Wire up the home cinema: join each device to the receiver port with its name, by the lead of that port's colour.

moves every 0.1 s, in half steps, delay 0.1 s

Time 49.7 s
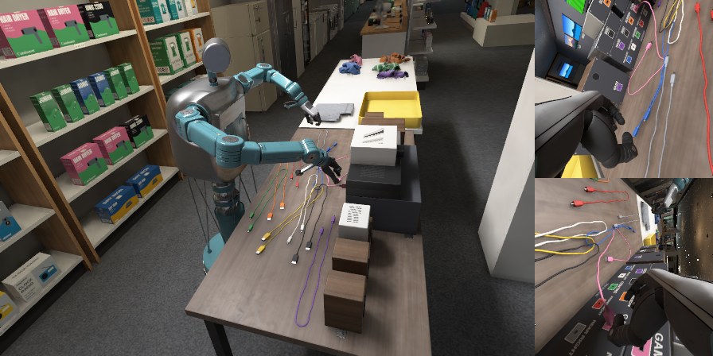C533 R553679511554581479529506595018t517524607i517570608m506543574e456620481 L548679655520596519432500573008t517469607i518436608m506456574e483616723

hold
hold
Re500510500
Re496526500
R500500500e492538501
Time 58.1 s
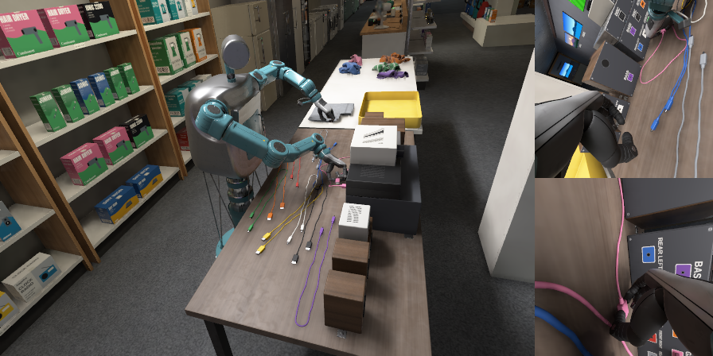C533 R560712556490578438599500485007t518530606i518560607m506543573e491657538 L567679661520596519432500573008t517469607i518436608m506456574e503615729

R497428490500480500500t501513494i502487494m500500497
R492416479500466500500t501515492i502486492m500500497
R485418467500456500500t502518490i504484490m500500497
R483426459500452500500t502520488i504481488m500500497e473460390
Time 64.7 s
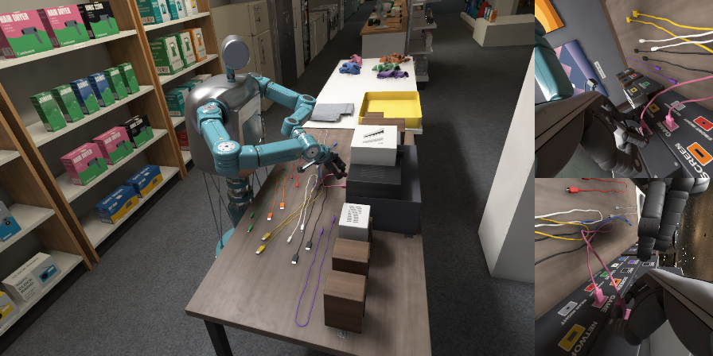C533 R557670504559577475532506594006t524532607i518560608m506545563e454623476 L541660521586534463540500592033t515486609i515421610m506456574e534641629

hold
hold
hold
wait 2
R498500500t497526482
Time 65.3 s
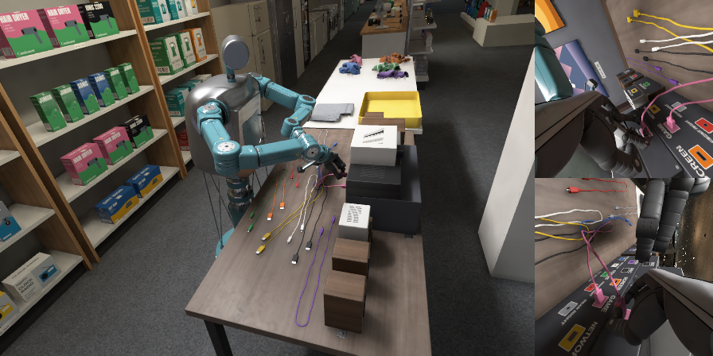C533 R557670504559577475532506594006t524532607i518560608m506545563e454623476 L541660521586534463540500592033t515486609i515421610m506456574e534641628

R492500501
R492500501t497525483i506476481 L502500500
R494500502502500502500t497522486i505478484m500501499
R500500504503494508500t497518489i504481487m500501498
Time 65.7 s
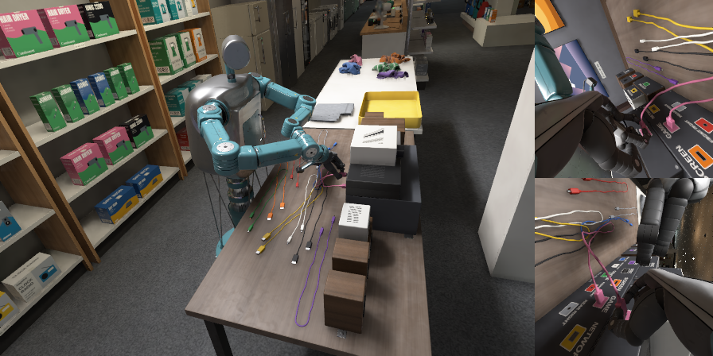C533 R556670504559576475532506594006t522531608i518560608m506545563e453623476 L541660521586535463540500592033t515486609i515421610m506456574e534641628

R508500503505488512500t496514491i503484490
R510500501503490510500t497512493i503486492
R510500499i502486491m500500501
R508498497500500500500
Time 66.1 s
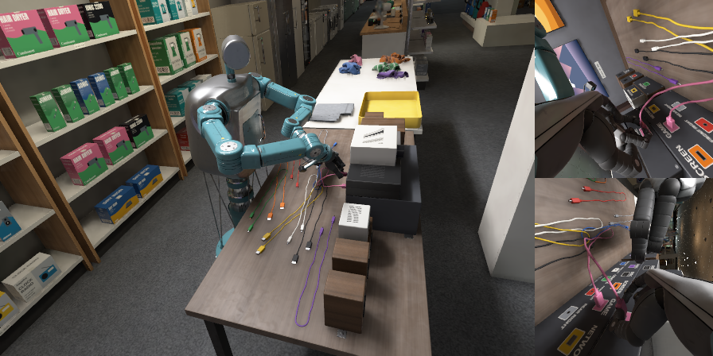C533 R556670505556581480526506596007t519532607i522560608m506546561e457624477 L541660521586535463540500592033t515486609i515421610m506456574e534641628

R508498497t500513492i496486490m500499501
R508498499504500498500t502516491i496484489
R506498502508500497500t504519488i496482487
R506500500502500498500t505522487i498479485
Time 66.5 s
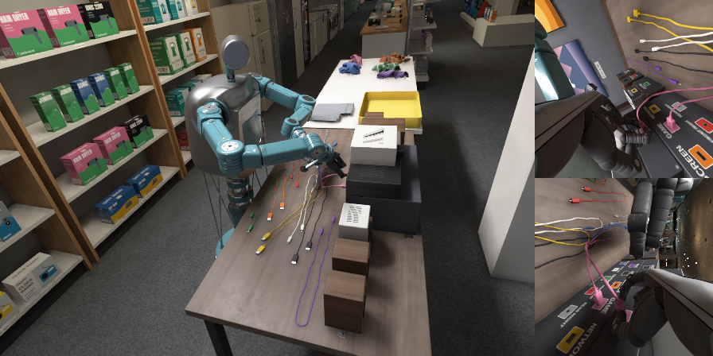C533 R557670504556581481526505596006t516532607i525559608m506545562e457624477 L541660521586534463540500592033t515486609i515421610m506456574e534641628

R508506497494500500500t504524484i502476482e506488502
R506508496490500503500t503527482i505474479e506486502
R503506492490502503500
R503500492498502500500
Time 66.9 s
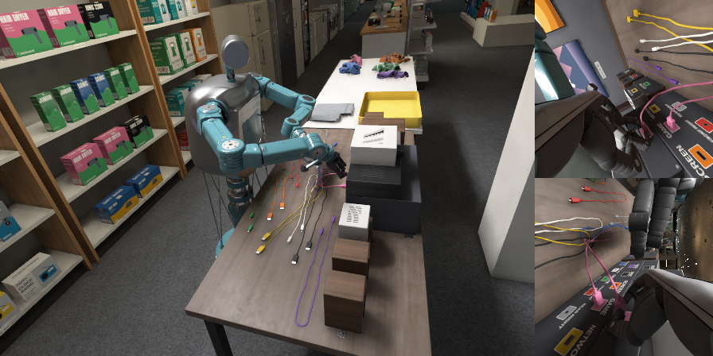C533 R557670505556580480526507596006t520531607i519560608m506545562e458623478 L541660521586534463540500592033t515486609i515421610m506456574e534641628

R503496494504500498500
R506498496506500498500
R508500499
hold
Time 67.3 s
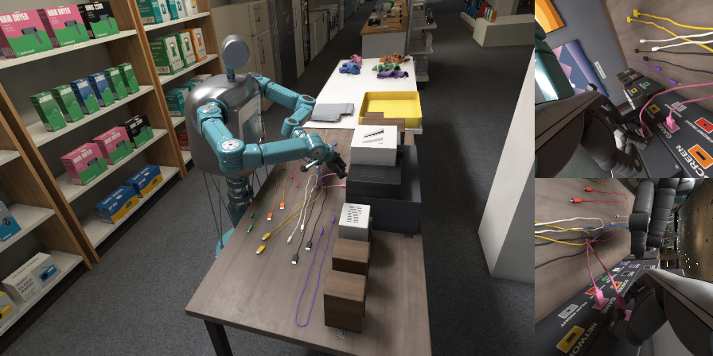C533 R557670504556581480526506596006t521531607i518560608m506545562e458623477 L541660521586535463540500592033t515486609i515421610m506456574e534641628

hold
hold
L503504484t501495498i501504498
L505510465
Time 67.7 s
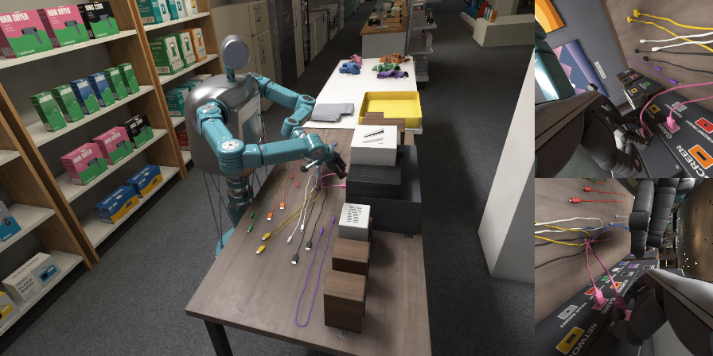C533 R557670504556581480526505596006t521531607i518560608m506545562e458623477 L541660521586534463540500592032t515486609i515421610m506456574e534641628

L506514451t501496498i501504498
L510520447t500498499i500503499
L519524456t500496499i500505499
L527528468i500505500
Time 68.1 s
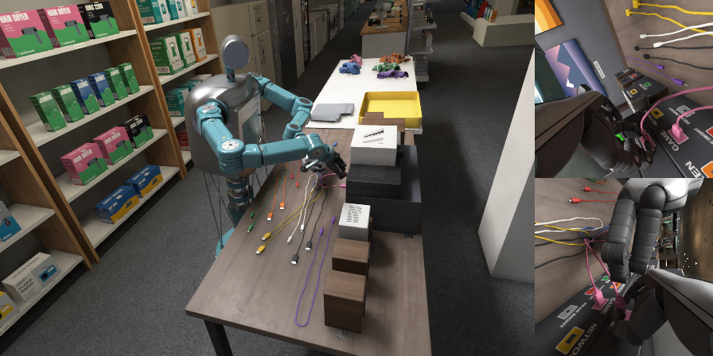C533 R557670504556581480526505596006t521531607i518560608m506545562e458623477 L542663511586535463539500592025t516481607i516426608m506456574e529641621

L532526477t501497500i501505500
L531522485i501505500
L523516490t500498500i500505500
Rt499527481 L518512495t500497500i500505500
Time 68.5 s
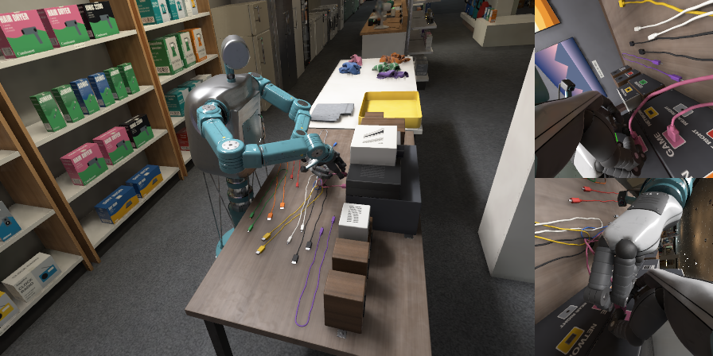C533 R557670504556581480526505596006t521531607i518560608m506545562e458623477 L549668506586534463539500592018t517477607i517432607m506456574e526642617

L510508497t500496500i500505500
Lt501496500i501505500
Lt501496500i501505500
Lt501496500i501505500
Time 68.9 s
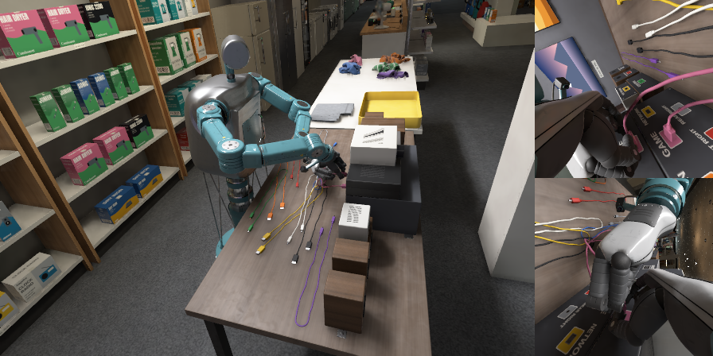C533 R557670504556581481526505596006t521531607i518560608m506545562e458623477 L550670506586535463540500592011t517473607i518438608m506456574e525643617

L504500500t500496500i500505500
L508500499t500496500i500505500
R510500497 L508500497t500496500i500505500
L508502497t500496500i501505500
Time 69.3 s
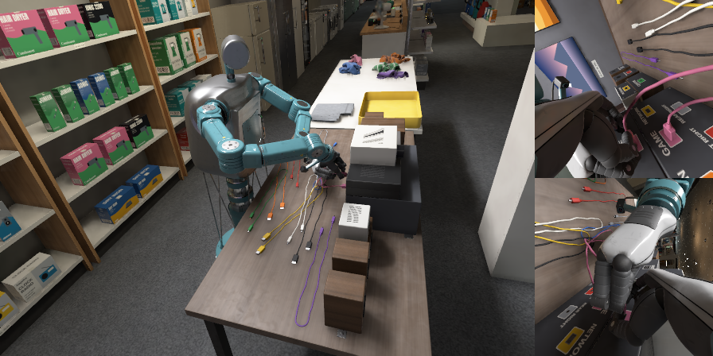C533 R557670504556581481526505596006t521531607i518560608m506545562e458623477 L551669506586534463540500592003t518468607i519444608m506456574e525643616

L508502497t500496500i501505500
R512500497 L508502497t500496500
L510500497t501496497i501505497e502492498
L512502497t502484490i503515489m500500498e502490498
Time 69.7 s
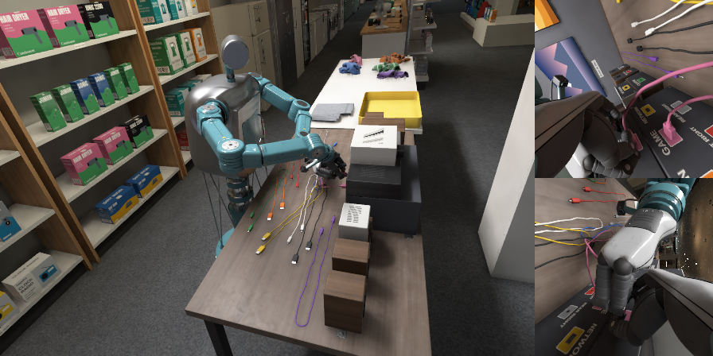C533 R557670504556581481526505596006t521531607i518560608m506545562e458623478 L551669505586534463540500592000t518465607i519448609m506456574e525642616

R514502497 L514502495t503474481i505523480m500500497
L516502497t504471479i506525477m500500497
L516502497m500500497
R514502497 Lm500500497
Lt504471478m500500497
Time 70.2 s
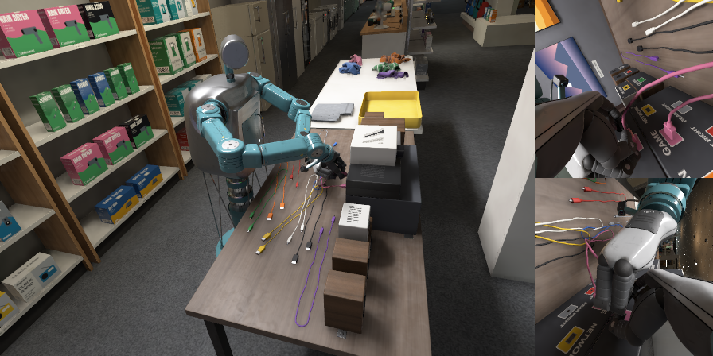C533 R557670504556581480526506596006t521531607i518560608m506545562e458623478 L552669505586535463540500592000t518465607i519448608m506456570e525641616

Lm500500497
L516502497
R506502500 L510502499m500500497
R500500502 L502502502
R498498502 L500500502i507526476m500500497
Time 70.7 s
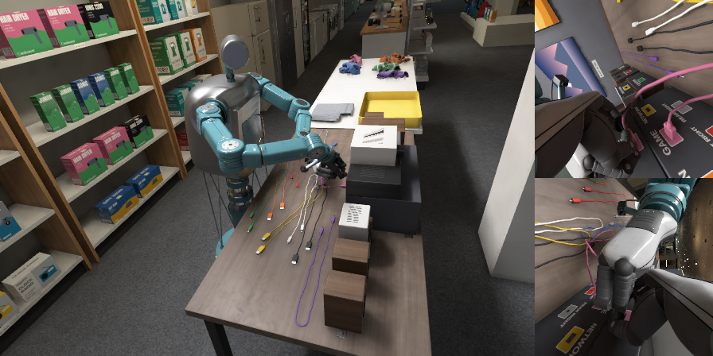C533 R557670504556580480526506596006t521531607i518560608m506545562e458623478 L552669505586535463540500592000t518465607i519448608m506456566e525641616

R498496502 L500496500
R502494502t498525482i506475480 L504496500t505470477i507527475m500499498
R504498500t497522485i505478483m500501499 L506498498
Rt496518488i504481486m500501498 L508500499
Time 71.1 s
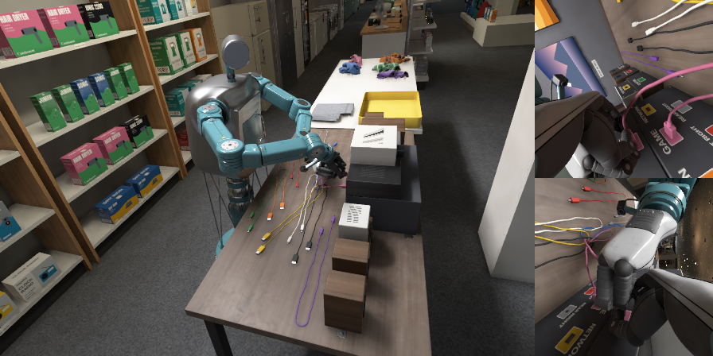C533 R557670504556580480526505596006t520531608i518560608m506545562e457623477 L551669505586535463540500592000t518465607i519448609m506456563e526641616

R506498502t496516490i504482488m500501499 L508500499
Rt497519488i504480485m500500501 L508500499
R506498500t499521486i505477483 L508498497
R506498498t500524484i506476481m500499501 L508500497
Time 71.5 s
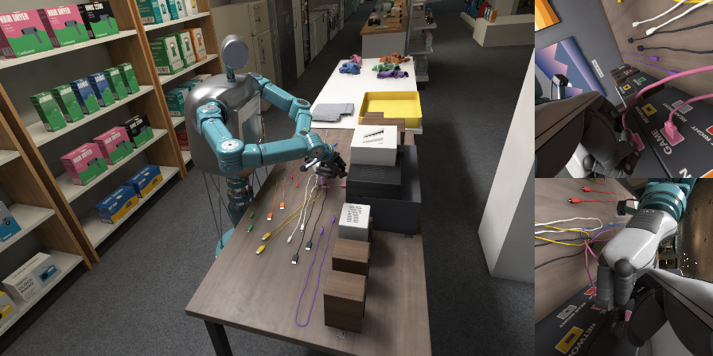C533 R557670504556581480526505596007t518531608i518560608m506546561e457623477 L551669505586535463540500592000t518464607i519447609m506455562e526641616

R506500496t501527481i506474478 L510504497
R508500497
R508500497
R510500497 L512504499
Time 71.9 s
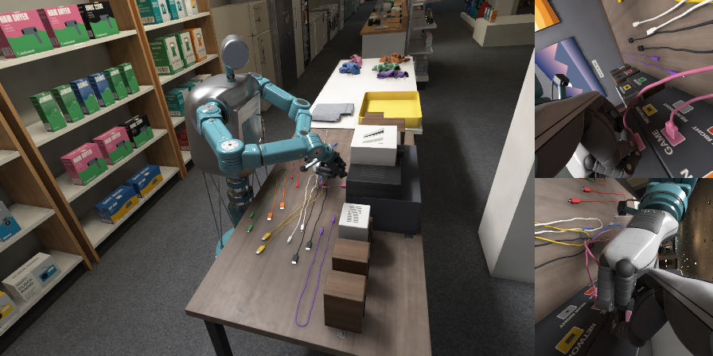C533 R557670504556581481526505596007t517531608i518560608m506545562e458623477 L551668505586535463540500592000t518463607i519447609m506455562e525641616

R512500497 L514502497
L516502497
R514498497
hold
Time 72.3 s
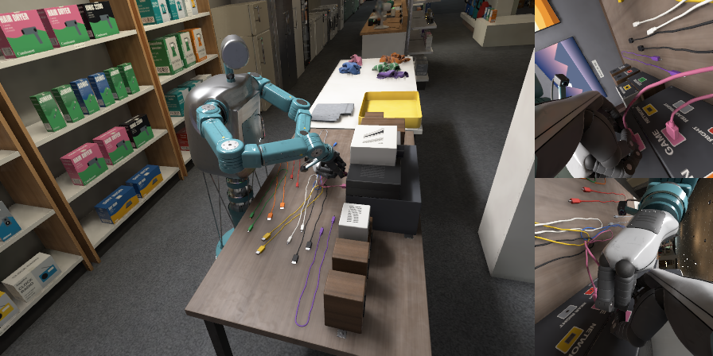C533 R557670504556581481526505596007t517531608i518560608m506545562e458623478 L551668505586535463540500592000t518463607i519447609m506455562e525641616

hold
R508500499 L510504499
R500500500 L506504502
R498502498 L502506500
R498504496 L502508498
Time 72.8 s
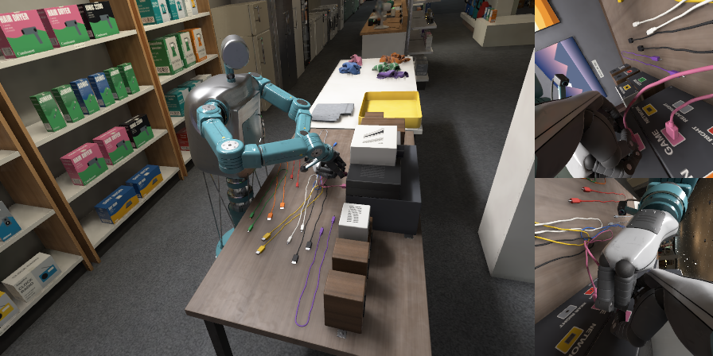C533 R557670504556580481526505596006t517531608i518560608m506545562e457623477 L551669505586535463540500592000t518463607i519447609m506455562e525641616

R500504496 L504506496
R506500496 L508506497t505475480i507525476
R508498499 L506502500
L506502502
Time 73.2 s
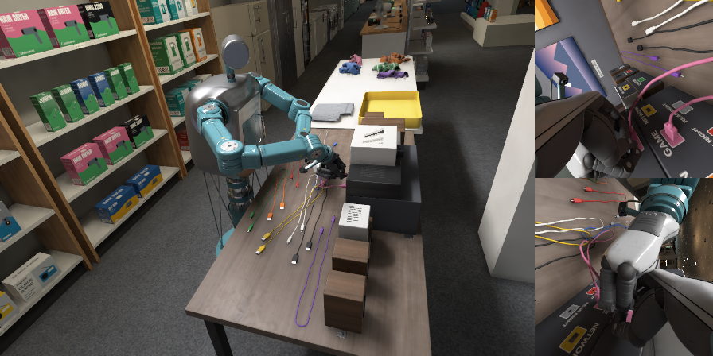C533 R557671504556580480526505596006t516531608i518561608m506545562e457623477 L552669504586534463540500592000t518459605i520451607m506455562e525641615

R508496499 L506502500t502485491i503513490m500500501
R508494497 Lt502486491m500500503
R508496495 L502502496
Lt503484490i504513489m500499499
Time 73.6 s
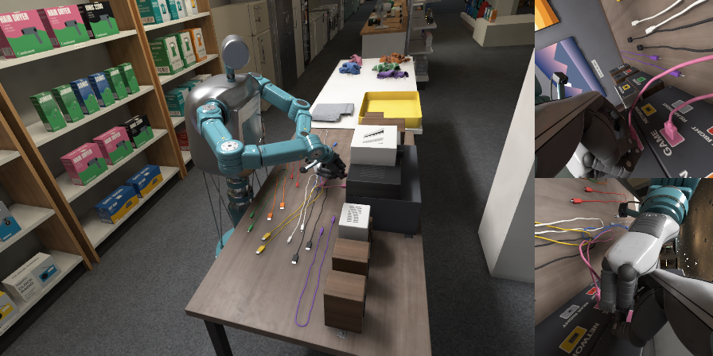C533 R557671504556581480526505596006t516531608i518560608m506545562e457624477 L552669504586535463540500592000t518459605i520451607m506455563e525641615

R508498497 L504504500t503485490
R510498499 Lt502487491i503510490m500500497
L506502500t502490493i503508493m500499497
R510496499 Lt501494496i502504496
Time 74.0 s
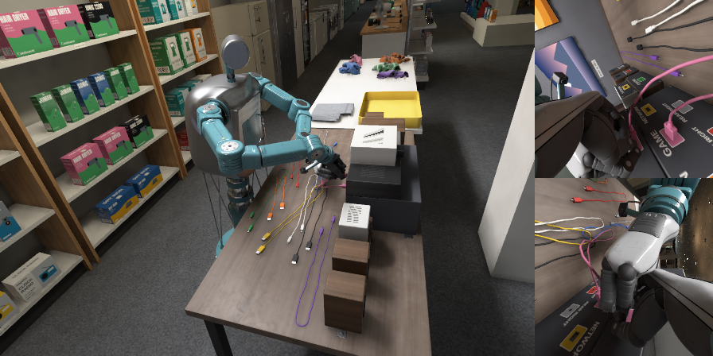C533 R557671503556580480526505596006t516531608i519560608m506545562e457624477 L552669504586535463540500592000t518459605i519451607m506455562e525641615

R512496499 L506500500t500499499i501501499m500499498
R514496499 L506502500t500503500i500497500
L506502500t500503500i498497501m500501503
Lm500502505
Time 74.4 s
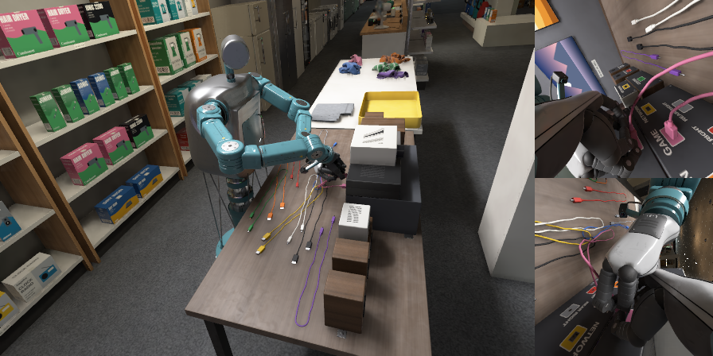C533 R557671503556581480526505596006t517531608i519560608m506545562e458624478 L553669504586535463540500592000t517460604i521449606m506454560e525641615

R512496497 Lt500497498i500503498m500502506
Rt503527480i506474479m500500501 Lt502485491i503514490m500501504
Lt504476483i505522482
L508502497i505520483m500499498
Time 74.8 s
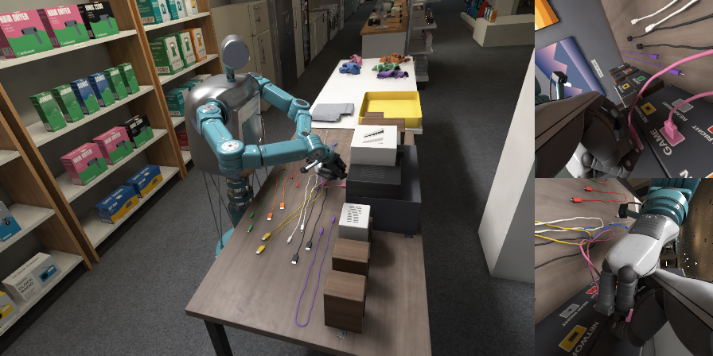C533 R557671504556581480526505596006t518531608i519560608m506545562e458624478 L553669504586535463540500592000t518460603i520449605m506456566e525641615

R512498495 L512502497t504482487i505517486m500500497
L510502497t503483489i505519486m500500497
Lt503483488i504517487m500499498
Lt504482488m500499500
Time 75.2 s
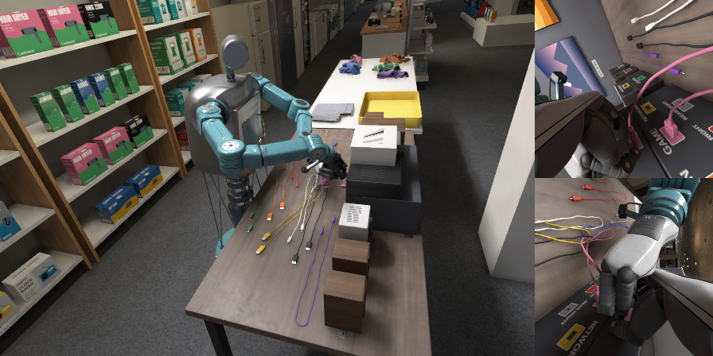C533 R558671503556580480526506596006t520532608i518560608m506545563e458624478 L554669504586535463540500592000t517459604i520449606m507456563e524641614

Lt504481487i505518486m500500501
Lt504480486i505519485
Lt504479486
Lt504479485i505520484
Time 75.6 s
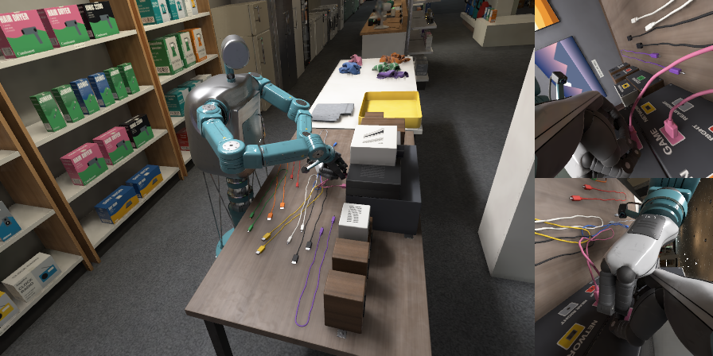C533 R558671503556580480526506596006t520532608i518560608m506545563e458624478 L554669503586535463540500592000t517459604i519450606m507455563e524641614

Lt504479485
L504502502t503488494i503510492m500500502
Lt499510503i498488502m500500504
L502502502t498525504i496471503m500501509
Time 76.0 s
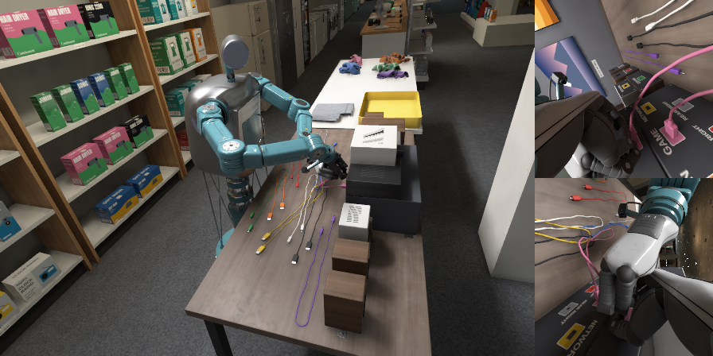C533 R558671503556580480526506596006t520532608i518560608m506545563e458624478 L554669504586535463540500592000t517459605i519449607m507455564e524641614

L502502500t497527505i496470503m500501505
Rt499526481 Lt499524502i498480501m500500506
L506500503t498519500i499493500
R506500498 L491490511t499514499i500499500
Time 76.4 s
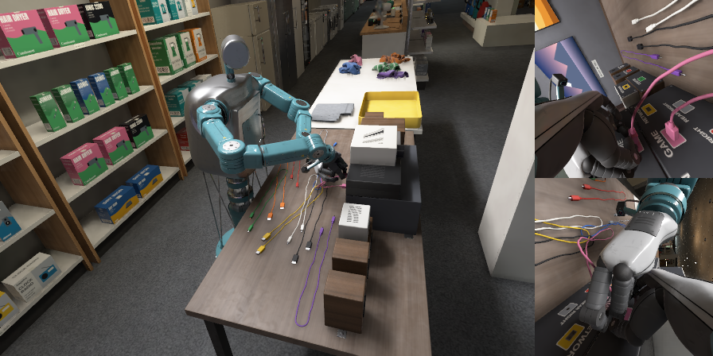C533 R558670503556581480526505596006t521532608i518560608m506545563e458624478 L553670503586535463540500592027t516481609i516420610m507456571e524641614

L471482514
L461478517t499503499i500501500
L459476519t500497500
L466478527t500494500e518494519
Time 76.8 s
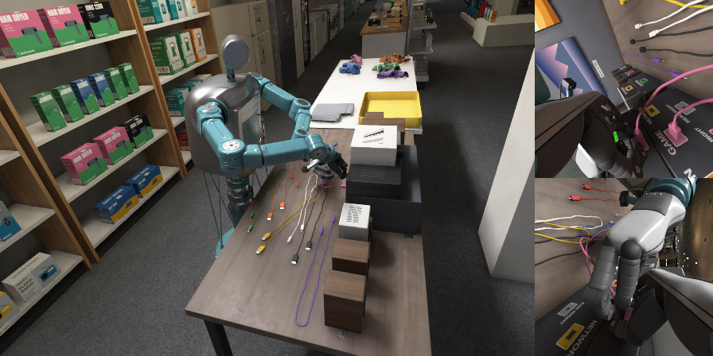C533 R558670503556581480526505596006t521532608i518560608m506545563e458624478 L548666506586534463540500592041t515494609i515419610m507456574e526641617

L473480534t500494500
L483484541t500496500
L494486545
L502490546
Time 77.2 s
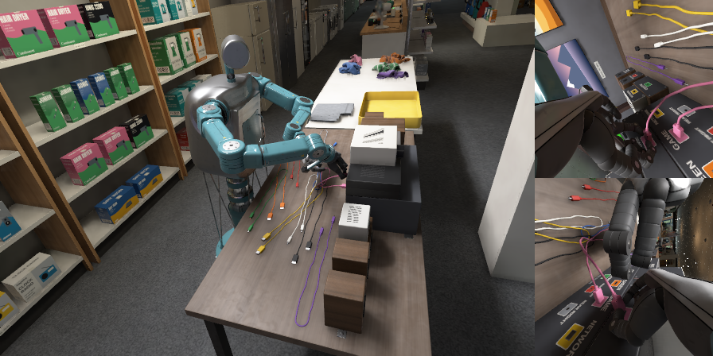C533 R558670503556580480526505596006t521532608i518560608m506545563e458624478 L542662513586534463540500592034t515487609i515420610m507456574e530641622

Rt498526481 L503492542
L504496524
hold
hold
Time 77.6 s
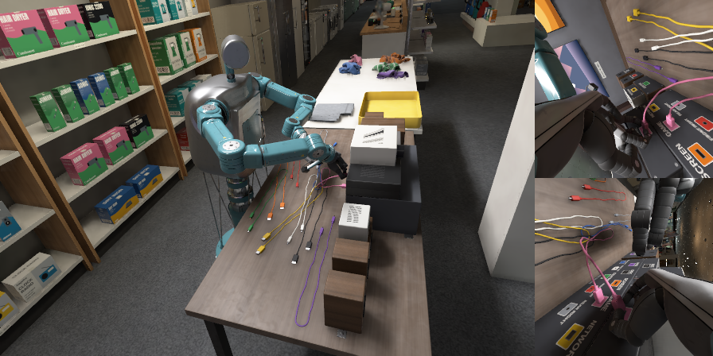C533 R558670503556580480526506596006t520532608i518560608m506545563e458624478 L542660522586534463540500592034t515487609i515420610m507456574e534641629

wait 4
L502502500
hold
hold
L499508482t501494498i501505498
Rt497526480 L497516462
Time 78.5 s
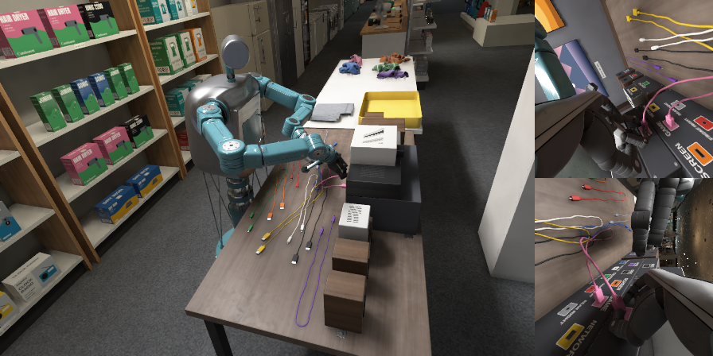C533 R558670503556581480526505596006t520532608i518560608m506545563e458624478 L542660521586534463540500592033t515486609i515420610m507456574e534641629

L498522450i501504498
L506526447t501497499i501504499
L518530454t501496500i500505500
L527532466i500505500
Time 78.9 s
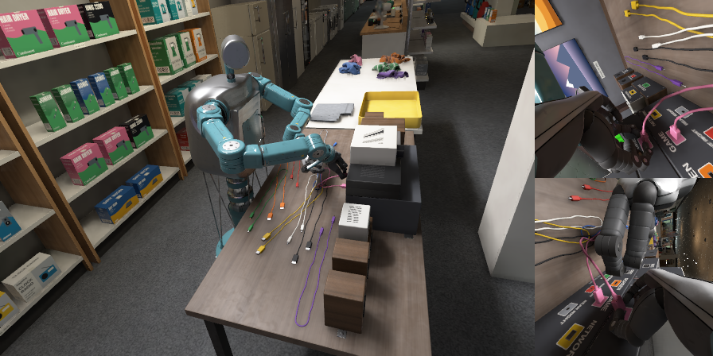C533 R558670503556581480526505596006t520532608i518561608m506545563e458624478 L542665511586534463539500592024t516480607i517426607m507456574e529642621

L532528477i500505500e489500485
L531522485i500505500e493498491
L525516492t500499499i500505500e496500494
L518514495t501497499i501505500e496502496
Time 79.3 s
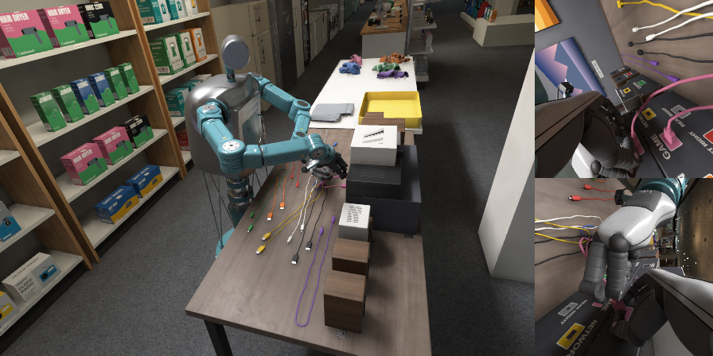C533 R558670503556581480526505596006t519532608i518561608m506545563e458624478 L549670506586534463539500592018t517477607i517433608m507456574e526643617

Lt501496500i501505500e498500498
Lt501496500i501505500
Lt500496500i500505500
Lt500496500i500505500
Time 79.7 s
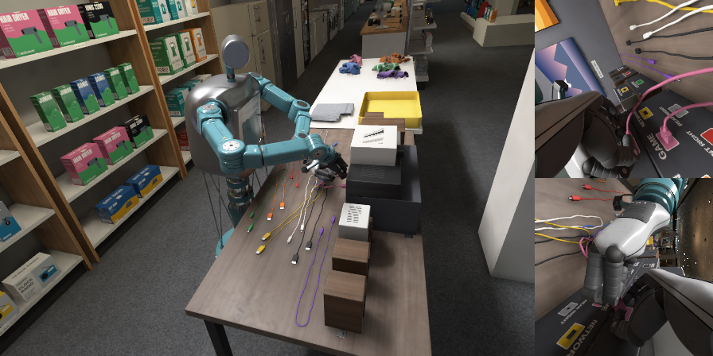C533 R558670503556580480526505596006t519532608i518561608m506545563e458624478 L550671506586534463540500592011t518473606i518439608m507456574e525643616

L506502500t500496500i500505500
L508502497t500496500i501505500
R508500499 L508500497t500496500i501505500
L508500497t500496500i501505500
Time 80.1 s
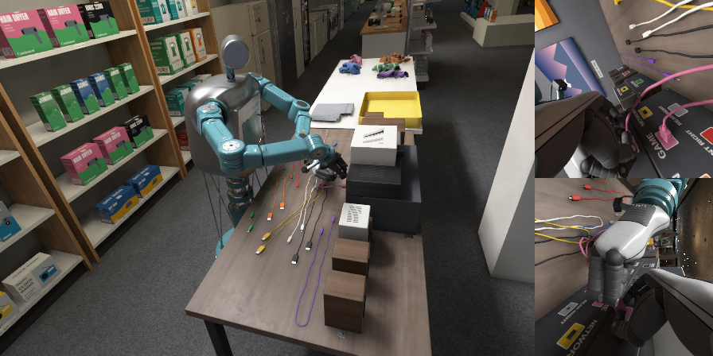C533 R558670503556581480526505596006t519532608i518561608m506545563e458624478 L551672505586534463540500592003t518468606i519445608m507456574e525643616

R510502497 L508500497t500496500i500505500
L508500497t500496500i500505499
L512502499t500496500i500505499
R510502497 L514502499t500496500
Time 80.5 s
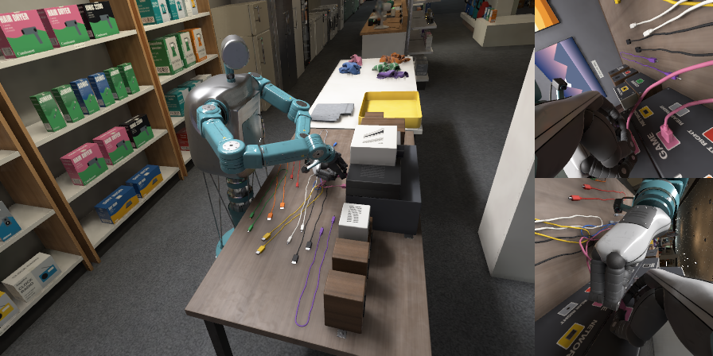C533 R558671503556580480526505596006t519532608i518561608m506545563e458624478 L551671505586535462540500592000t517464607i519450608m507456574e525642616

R512502497 L516502499t501495497i501505497
L518502499t502483489i503515489m500501497
Lt502484490i503514490m500500497
Lt501487493i502511493m500500497
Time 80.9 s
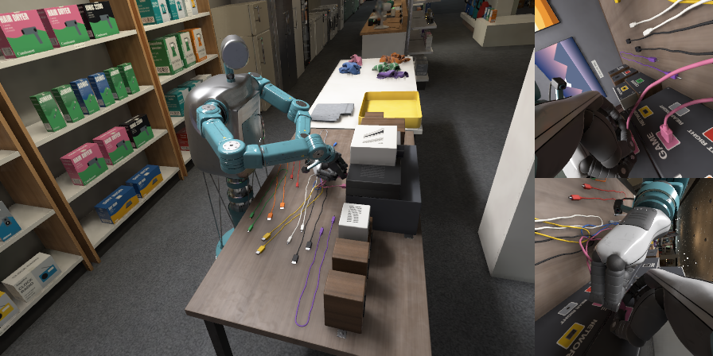C533 R559671503556580480526505596006t519532608i518561608m506545563e459624478 L552671505586535462540500592000t518463607i520451607m507456573e524642615

Lt501490495i502509495m500500497
Lt501493496i501506497
Lt500496498i500504499
R512502497 L518502499m500500501
R514502497 L522502498
R514502497
